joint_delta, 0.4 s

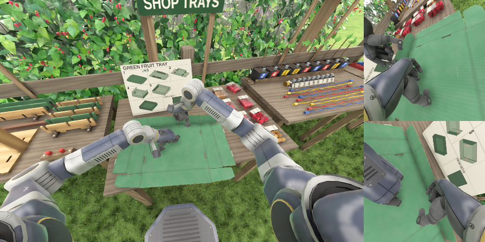R joints 19 64 -62 81 53 -92 14, 522 -52 78, -26 -18 -95, 78 54 -32, 28, tips 16 17 107, 16 75 108, 6 43 74, -10 40 66, -21 39 59. L joints 44 60 -94 106 59 -56 1, 433 25 20, 2 -3 -100, -50 87 -3, 33, tips 13 -14 108, 15 -80 109, 6 -44 75, -10 -40 66, -21 -39 60. Torso joints 520. Base. Head -6 49. Camera 114 -7 579, 65 -7 -75, -10 -100 0

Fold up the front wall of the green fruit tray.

R611425472576513587360501t500501499i500502500m500500500r500500500l500500500 L575389397673260486666495t503496499i500504499m500500499r500500499l501500500 B500500500 E500500
